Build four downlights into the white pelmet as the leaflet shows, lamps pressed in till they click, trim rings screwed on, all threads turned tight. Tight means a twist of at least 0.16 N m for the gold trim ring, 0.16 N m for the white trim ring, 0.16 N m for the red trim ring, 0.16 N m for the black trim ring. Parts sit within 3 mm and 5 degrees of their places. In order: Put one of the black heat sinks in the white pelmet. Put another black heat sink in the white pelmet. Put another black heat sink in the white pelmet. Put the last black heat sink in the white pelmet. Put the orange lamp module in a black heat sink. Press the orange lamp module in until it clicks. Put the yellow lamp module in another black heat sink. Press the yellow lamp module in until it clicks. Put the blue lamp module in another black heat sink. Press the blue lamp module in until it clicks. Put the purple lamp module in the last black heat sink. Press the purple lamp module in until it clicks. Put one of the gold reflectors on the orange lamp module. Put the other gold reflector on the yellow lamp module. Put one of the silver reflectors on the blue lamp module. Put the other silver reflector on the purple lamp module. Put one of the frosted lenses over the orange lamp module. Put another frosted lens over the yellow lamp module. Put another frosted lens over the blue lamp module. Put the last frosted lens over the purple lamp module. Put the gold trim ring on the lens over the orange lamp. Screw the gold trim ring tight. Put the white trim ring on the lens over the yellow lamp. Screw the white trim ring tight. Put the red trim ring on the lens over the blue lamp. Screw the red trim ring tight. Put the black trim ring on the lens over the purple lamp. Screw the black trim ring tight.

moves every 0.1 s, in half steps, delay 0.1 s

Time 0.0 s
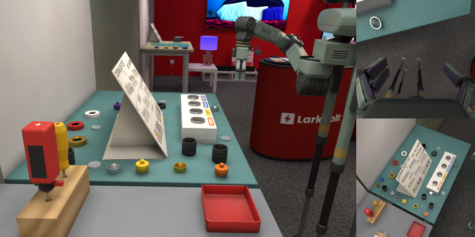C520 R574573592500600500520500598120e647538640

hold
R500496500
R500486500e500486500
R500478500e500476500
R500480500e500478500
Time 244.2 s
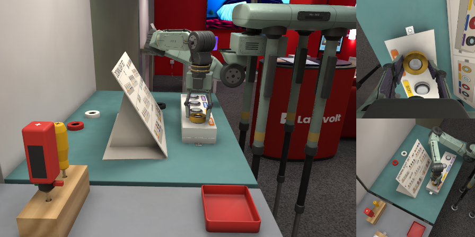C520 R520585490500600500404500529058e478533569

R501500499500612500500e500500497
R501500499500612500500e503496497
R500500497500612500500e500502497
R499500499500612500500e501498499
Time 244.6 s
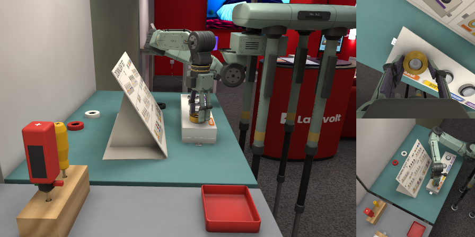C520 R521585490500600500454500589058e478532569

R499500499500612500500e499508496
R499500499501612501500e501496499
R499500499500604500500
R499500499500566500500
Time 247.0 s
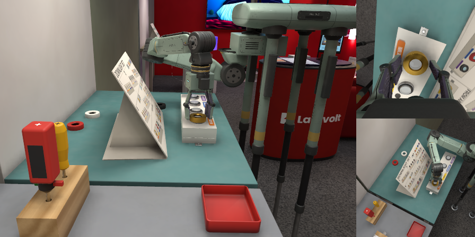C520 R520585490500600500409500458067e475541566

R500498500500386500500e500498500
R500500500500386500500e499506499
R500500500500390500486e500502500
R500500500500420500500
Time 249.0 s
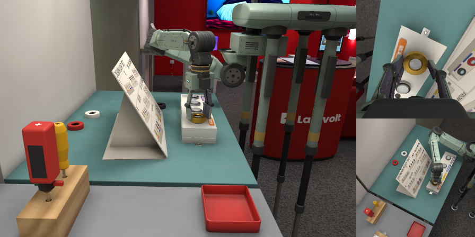C520 R520585490500600500405500469058e478532569

R500502500500614500500
R500502500500618500500e499504499
R500502500501616501500e499504499
R500502500500614500500e499508496
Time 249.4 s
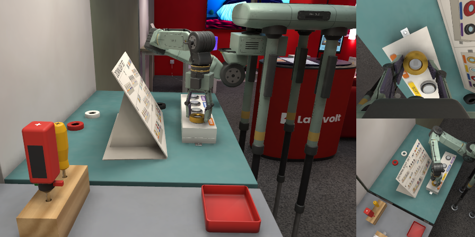C520 R520585490500600500413500549058e478532569

R500502500500614500500e503496500
R500502500501616501500e500500497
R500502500501616501500e501496499
R500502500500618500500e500502497
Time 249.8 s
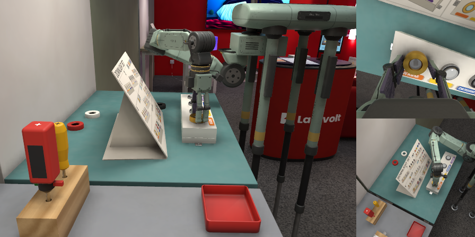C520 R520585490500600500476500597058e478532569

R500502500500610500500
R500502500500568500500
R500502500500528500500
hold
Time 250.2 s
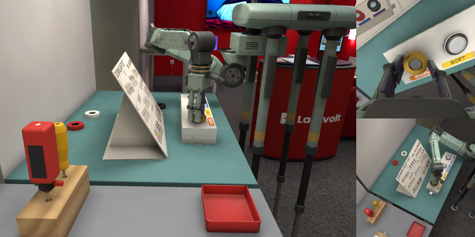C520 R521585490500600500545500589058e478530570

hold
R500502500501494499510
R500502500501482499509
R500500500500448500500
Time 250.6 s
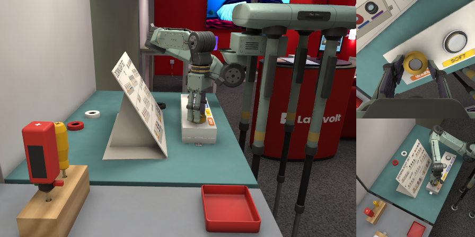C520 R521585490500600500546500589059e478530570

R501498499499416501500
R500500500500398500500
R499500499500396500500e489540483
R499500499500396500500
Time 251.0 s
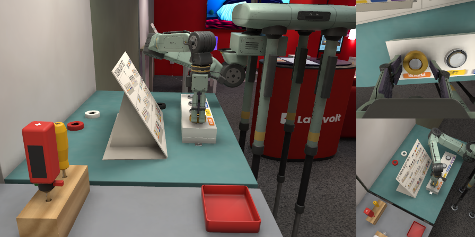C520 R521585490500600500497500600067e476538568

R500500500500396500500e499506496
R501502501500394500500e502502496
R500500500501394501500e501492501
R501500499500396500500e500500497
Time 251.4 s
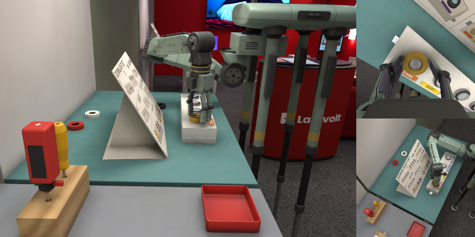C520 R520585490500600500430500571067e475541566

R500500500500396500500e499504499
R500500500500394500500e500500500
R500500500500396500500e499506499
R500500500500396500500e501494501
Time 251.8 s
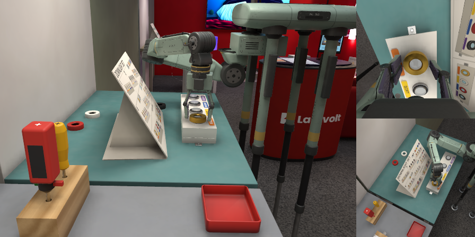C520 R521585490500600500400500504067e475542566

R500500500500396500500e499502501
R500500500500398500500e500496503
R501500499499396499500e500502500
R500500500500396500500e499504499
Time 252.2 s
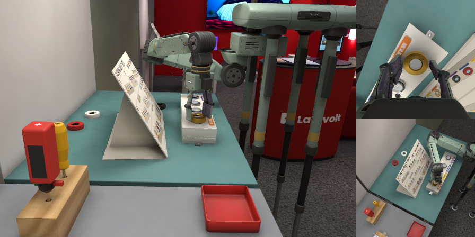C520 R521585490500600500424500435067e475542566

R500500500500394500500e500500500
R500500500500394500500e499504499
R500500500500400500485e501492504
R500500500500424500500e501492504
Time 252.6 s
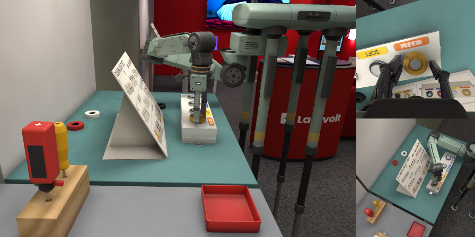C520 R521585490500600500489500401067e475542566

R499500501500454500500
R500500500500480500500
hold
hold
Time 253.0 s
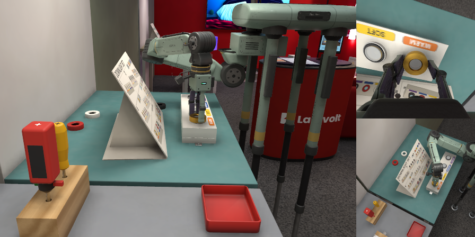C520 R521585490500600500527500404058e475542566

R500500500500500500492
hold
hold
R500500500500544500500e505478509
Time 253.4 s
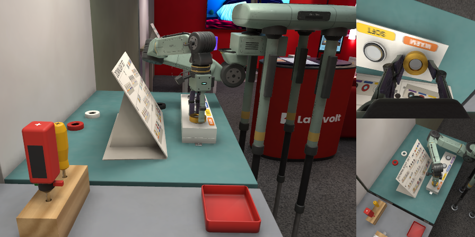C520 R521585490500600500527500404058e475542566

R500500500500590500500
R500500500500612500500e514452517
R500500500500612500500
R500500500500612500500e507478507
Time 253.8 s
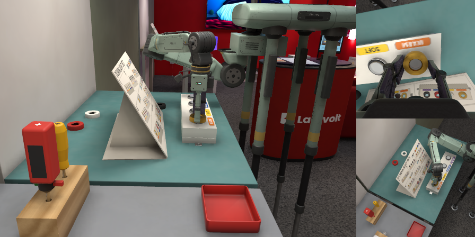C520 R521585490500600500477500403058e477536568

R500500500500614500500e501496501
R500500500500612500500e499506496
R500500500500612500500e501498499
R500500500500614500500e500502497
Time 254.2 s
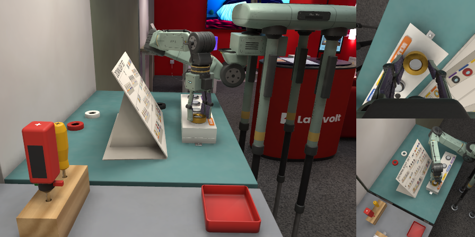C520 R521585490500600500414500448058e477533569

R500500500500614500500e503496500
R500500500500612500500e501500499
R500500500500612500500e503494500
R500500500500612500500e500500497
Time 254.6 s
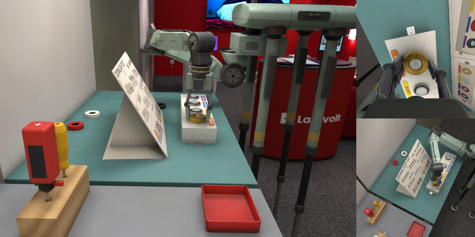C520 R520585490500600500404500527058e478533569

R500500500500614500500e497508497
R500500500500614500500e500504494
R500500500500614500500e500502497
R500500500500612500500e503496497
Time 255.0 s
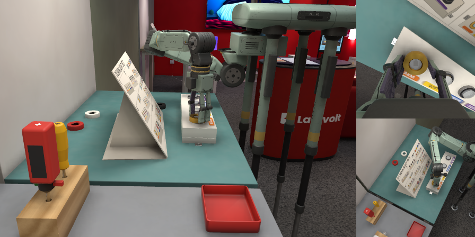C520 R520585490500600500452500588058e477533569

R500500500501612499500e502500496
R500500500501612499500e501498499
R500500500500606500500
R501500499500570500500
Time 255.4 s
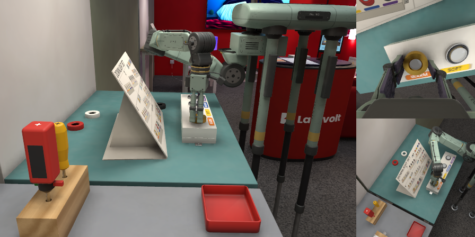C520 R520586490500600500530500595058e477533569

hold
hold
hold
R500500500500494500510
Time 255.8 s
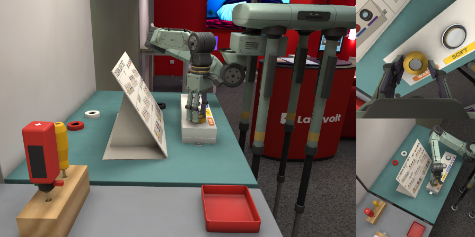C520 R520586490500600500558500582058e478530570

R500500500500482500509
R500500500500448500500
R501500499500414500500
R500500500500398500500e488540484
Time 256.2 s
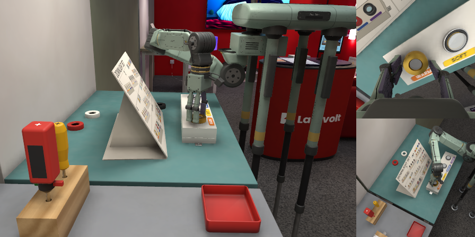C520 R521585490500600499543501590067e478533569

R500500500501392501500
R500500500501394501500
R500502500500394500500e499512493
R500500500500392500500e500502500
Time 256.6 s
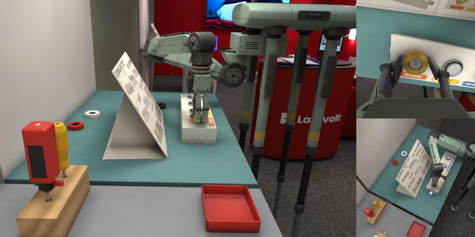C520 R521585490500600500471500596067e475542566

R500500500500394500500e501496501
R500500500500392500500e500502497
R500500500500394500500e500502497
R500500500500392500500e500498500
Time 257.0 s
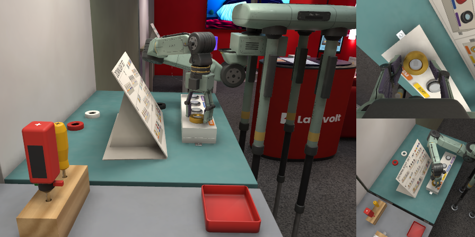C520 R520586490500600500413500549067e475542566

R500500500500392500500e500506494
R500500500500392500500e501496501
R501500499500390500500e499502501
R500500500500394500500e503488503
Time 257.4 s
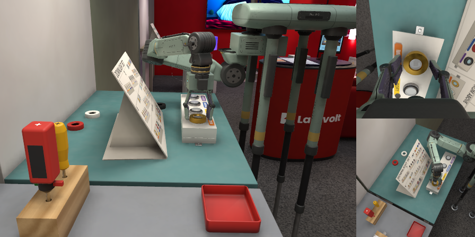C520 R521586490500600500404500473067e475542566

R500500500500394500500e500500500
R500500500500394500500e500496503
R500500500500392500500e499502501
R500500500500394500500e499504499
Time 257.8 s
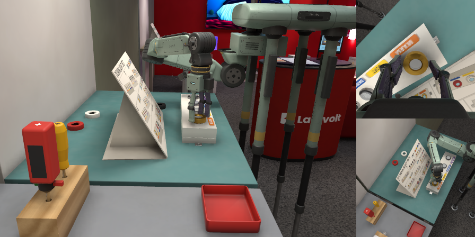C520 R521586490500600500450500414067e475542566

R500500500500398500486e500500500
R500500500500426500500e500500500
R500500500500454500500
R500500500500478500500
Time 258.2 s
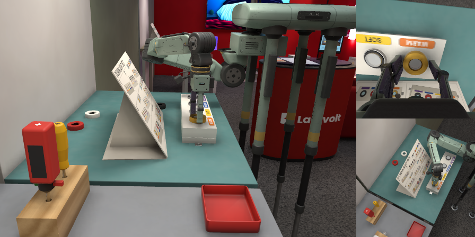C520 R520586490500600500515500401062e475542566

hold
hold
R500500500500502500492
hold
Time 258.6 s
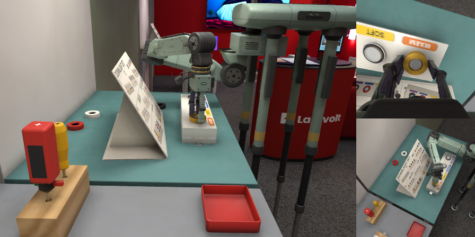C520 R521586490500600500525500403058e475543566

hold
R500500500500540500500e504478510
R500500500500580500500
R500500500500600500500e511458517
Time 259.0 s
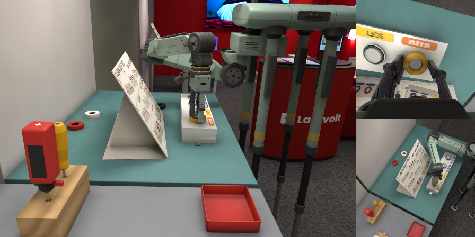C520 R521586490500600500514500401058e475541566

R500500500500604500500
R500500500500600500500
R500500500500602500500e504488504
R500500500500600500500e501496501
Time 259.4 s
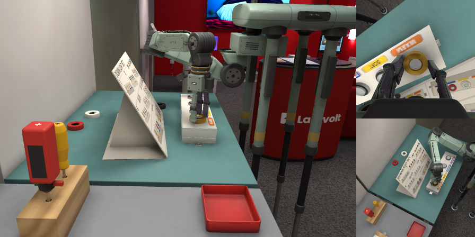C520 R520586490500600500445500416058e477533569

R500500500500602500500e497506497
R500500500500604500500
R500500500500602500500e500502497
R500500500500604500500
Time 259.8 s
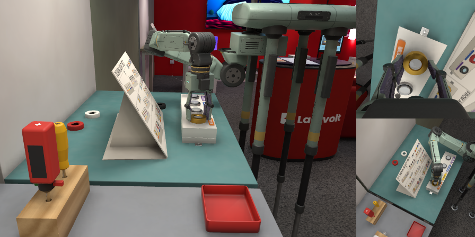C520 R520586490500600500404500473058e477533569

R500500500500600500500e499508496
R500500500500602500500
R500500500500600500500e500502497
R500500500500602500500e501498499
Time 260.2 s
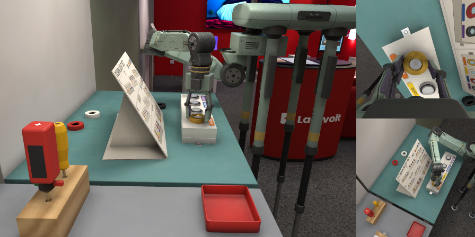C520 R520586490500600500410500544058e478533569

R500500500500598500500e500504497
R501500499500578500500e497510494
R501500499500552500500
R500500500500526500500
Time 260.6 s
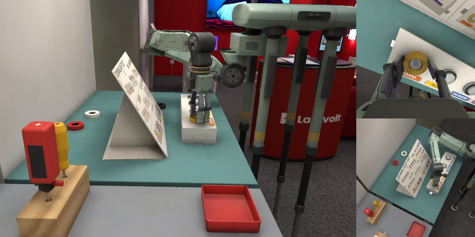C520 R520586490500600500457500590058e477534569

hold
hold
R501500499500518500500
R501500499500538500500
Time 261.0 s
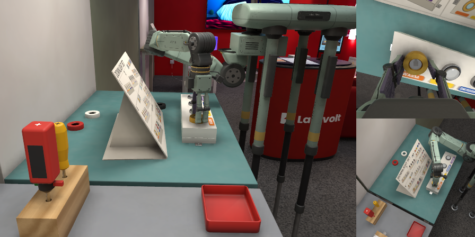C520 R520586490500600500468500595058e477533569

R501500499501548499500e497508494
R501500499501546499500e493518493
R501500499500530500500
hold
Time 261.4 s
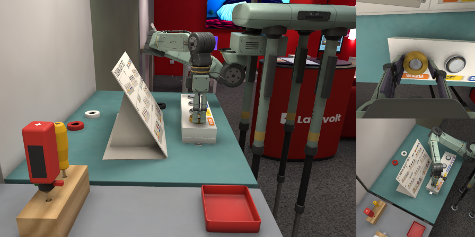C520 R520586490500600500497500600058e477534569

hold
hold
R501500499500518500500
R501500499500538500500
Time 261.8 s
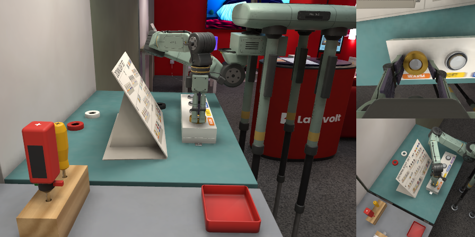C520 R520586490500600500502500600058e477534569

R501500499500548500500
R501500499501546499500
R501500499501530499500
hold
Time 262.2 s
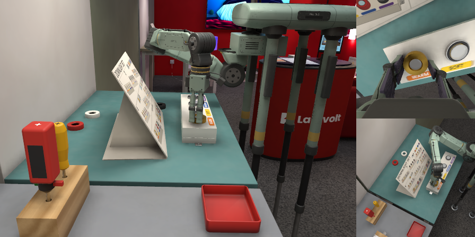C520 R520586490500600500531500595058e478531570

hold
hold
R501500499500494500510
R501500499500482500509
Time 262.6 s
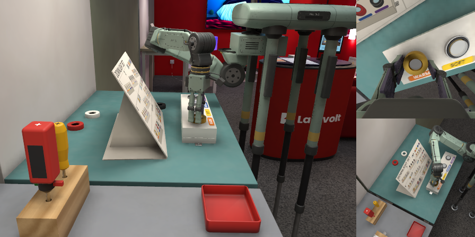C520 R520586490500600500536500593058e478530570

R500500500501448499500
R500500500501414499500e488536490
R500500500500396500500
R500500500500390500500
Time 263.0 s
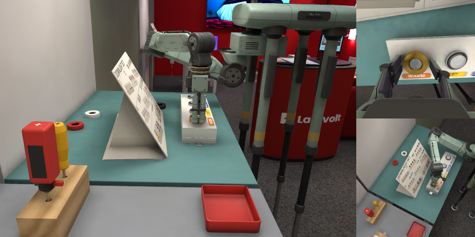C520 R521586490501600500493500600067e477535569

R500500500500392500500e491538484
R499502499500392500500e496516493
R500500500499392501500e500502497
R500500500499392501500e500506494
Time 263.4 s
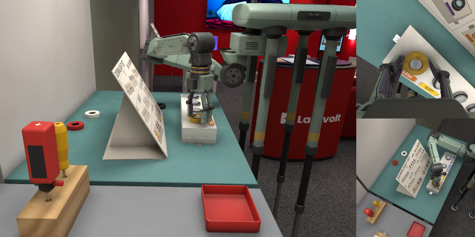C520 R520586490501600500425501566067e475542566

R500500500500392500500e501498499
R500500500500398500485
R500500500500422500500e499508496
R500500500500452500500e500498500
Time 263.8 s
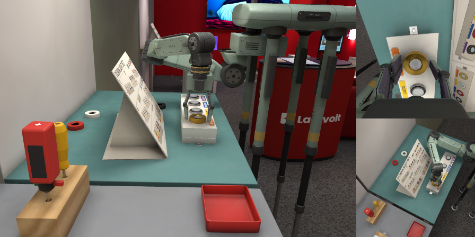C520 R521586490501600500400501498066e475543566

R500500500501480501500
hold
hold
R500500500500500500492
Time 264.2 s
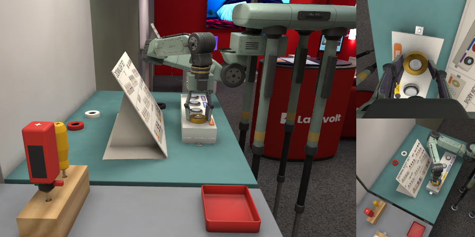C520 R520586490500600500401500485059e475542566

hold
hold
R501500501500522500500
R501500501499546501500e504478513
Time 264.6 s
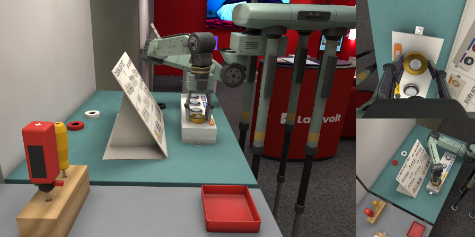C520 R520586490500600500401500485058e475543566

R501500501500560500500
R501500501500560500500
R501500501500558500500
R501500501500560500500e510470507
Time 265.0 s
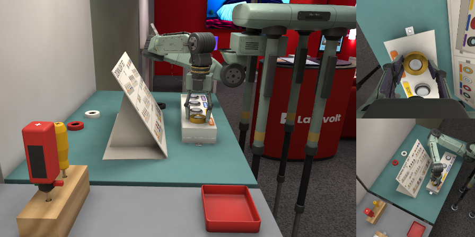C520 R520586490500600500403500526058e476538567

R501500501500560500500
R501500501500558500500
R501500501500560500500
R501500501500560500500e500504497
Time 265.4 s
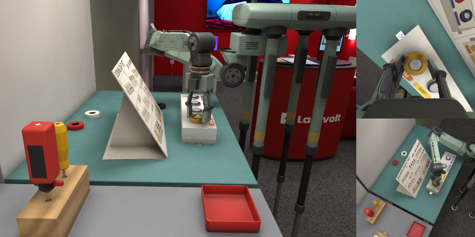C520 R520586490500600500422500563058e477533569

R503500500500560500500
R503500500501558499500
R503500500501558499500e497506497
R503500500500558500500e495514494
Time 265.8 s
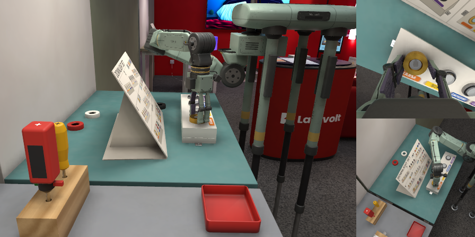C520 R520586490500600500455500589058e478532570

R503500500500560500500
R503500500500560500500
R501500499501560499500e499504499
R501500499501558499500e496512496
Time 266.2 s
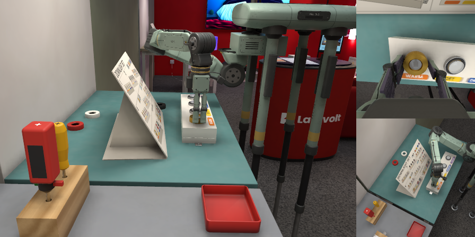C520 R520586490500600500495500600058e478532570

R501500499500558500500
R500500500500500500500e500500500
hold
hold
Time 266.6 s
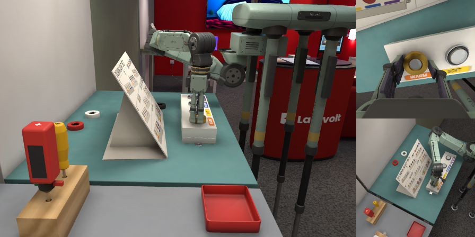C520 R520586490500600500512500599058e478533569

hold
hold
R500500500500498500510
R500500500500492500509
R500500500500482500500
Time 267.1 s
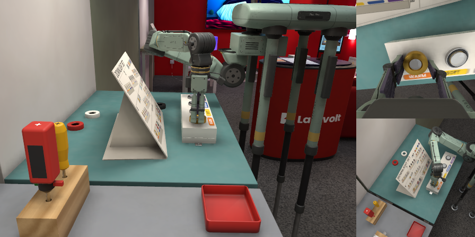C520 R520586490500600500510500599059e477534569

R500500500500454500500
R500500500500424500500
R500500500500410500500
R500500500500406500500e493530487
